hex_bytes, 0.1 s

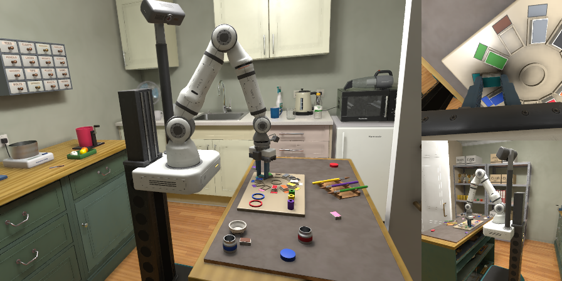R 197 443 1108, 0 100 0, 66 1 -75, 30. Base. Camera 486, -2 24 97, 100 7 0

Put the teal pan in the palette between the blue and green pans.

800800800800800800A2E800800800
